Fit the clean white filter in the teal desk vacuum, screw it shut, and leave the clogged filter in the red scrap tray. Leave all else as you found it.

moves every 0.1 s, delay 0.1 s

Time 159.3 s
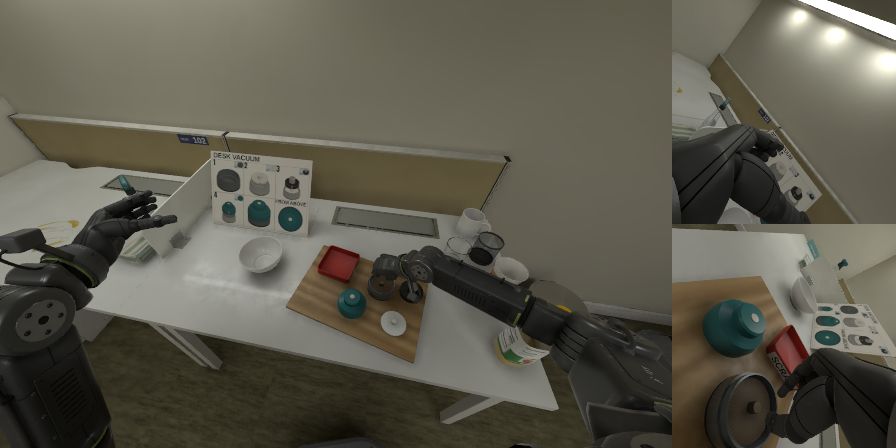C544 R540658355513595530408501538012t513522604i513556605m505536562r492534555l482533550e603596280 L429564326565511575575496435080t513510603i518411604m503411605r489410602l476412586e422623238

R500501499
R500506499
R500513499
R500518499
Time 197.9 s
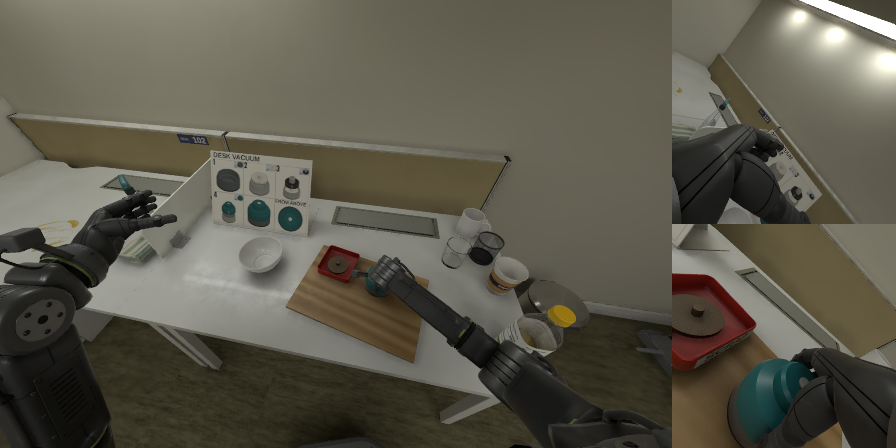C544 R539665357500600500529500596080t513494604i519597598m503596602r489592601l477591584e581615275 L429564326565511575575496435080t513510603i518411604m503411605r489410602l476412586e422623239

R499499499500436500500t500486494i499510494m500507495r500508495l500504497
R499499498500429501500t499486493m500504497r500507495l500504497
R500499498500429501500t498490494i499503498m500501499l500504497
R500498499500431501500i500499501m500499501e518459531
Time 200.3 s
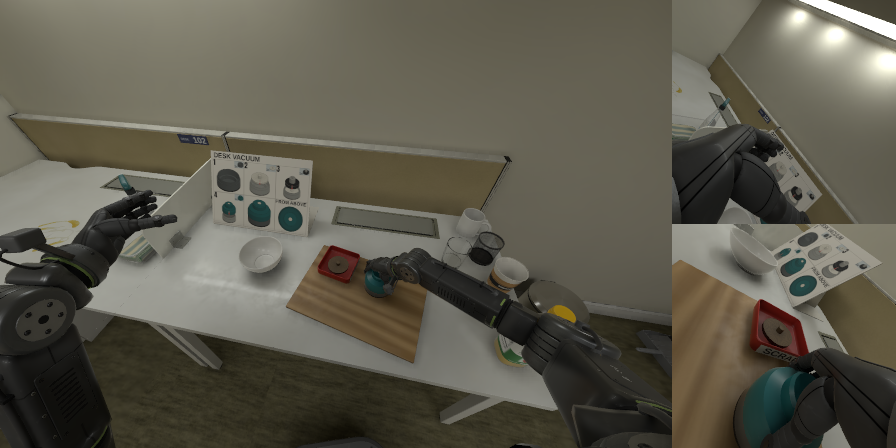C544 R536666356500600499460501592080t512484598i518588604m503589605r488587602l477581590e594606279 L429564326566511575575496435080t513510603i518411604m503411605r489410602l476412586e422623239

R503501500501571499500t502516507i499485503m501489501r501494501
R503500499501556499500t500503502i500497501m500498500r500499500
R501499498501536499500t500500499i500501500m500501500r500501500
Rt498501499i500502499m500502499r500503500l500503499
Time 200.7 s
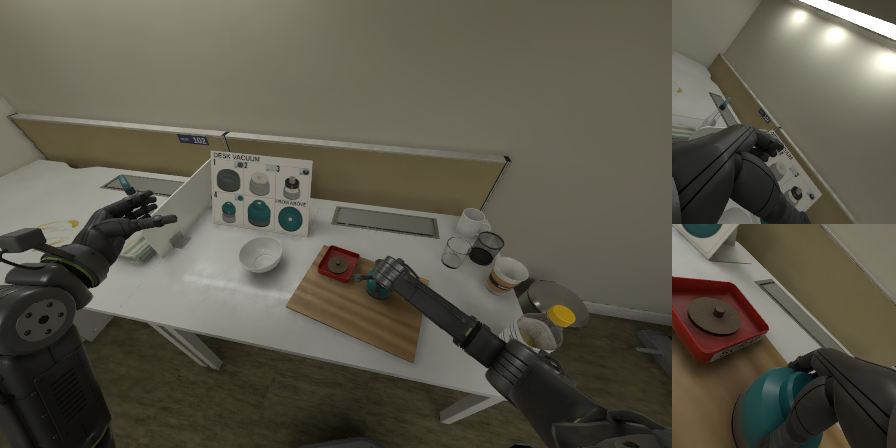C544 R537666356499600500525500597080t513481597i519590604m503590605r488588602l477580590e581615275 L429564326565511575576496435080t513510603i518411604m503411605r489410602l476412586e423623239

R500499499500498499500t500502500m500502500
R501499499500472499500t500502501m500501500e524488503
R501500499500448500500
R501500498500433500500t500503502
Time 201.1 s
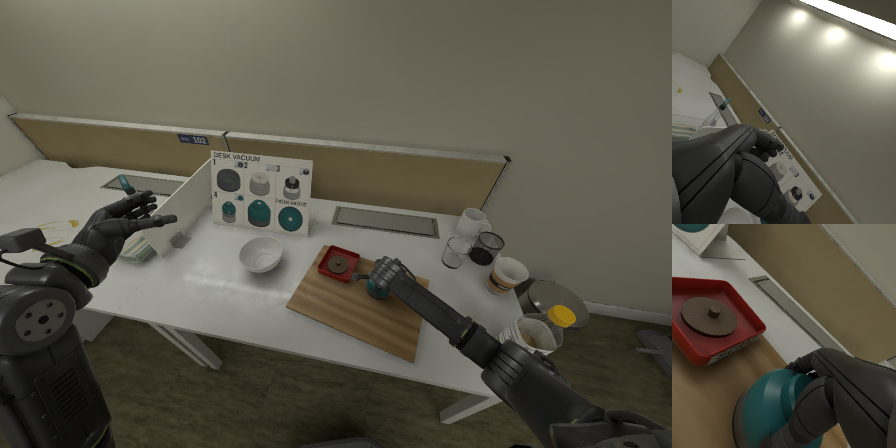C544 R537666356501600500506500600080t513480596i518590604m503592605r489590602l477582589e586613276 L429564326566511575575496435080t513510603i518411604m503411605r489410602l476412586e423623239

R501500498499428501500t499504501i500499500
R502500499500429501500
R504499501500432501500t498504501i500502499
R504498503501434502500
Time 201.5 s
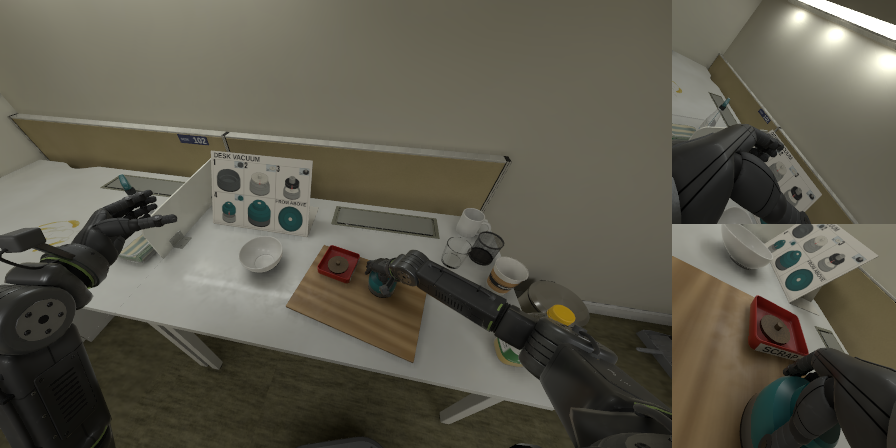C544 R536666355502600499439502580080t514482596i518586605m503592605r489590602l477583589e595604281 L429564327565511575575496435080t513510603i518411604m503411605r489410602l476412586e422623239

R503498504500434502500t497503502
R500497503500431502500t497503501
R498497501500429503500t497491496i500499500m500497501r501497500e446487541
R497496500500440503500t498486492i500497500m500494501r501494500
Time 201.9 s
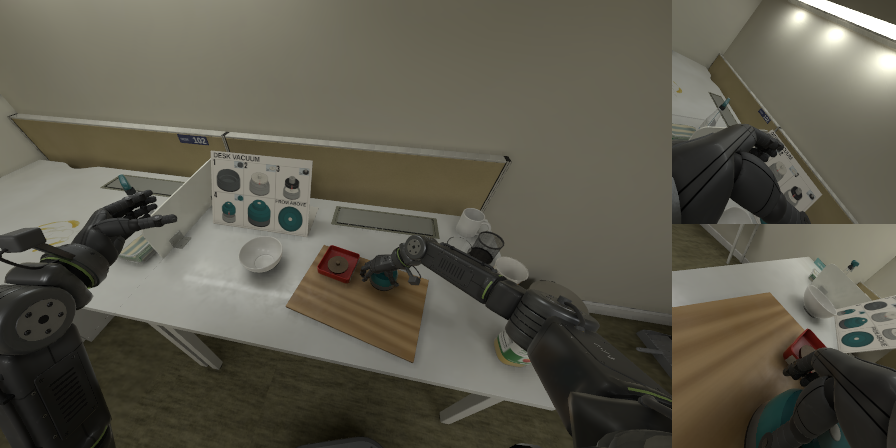C544 R538666356502600500400502507080t513482596i518585606m503591605r489589602l477583589e586597293 L429564326565511575576496435080t513510603i518411604m503411605r489410602l476412586e422623239

R497496500500456503500t499487493r501494500
R498496499500474502500i500500499m500495500r500495500
Ri500502499m500495500
R500499498500496500500i500503498m500495500
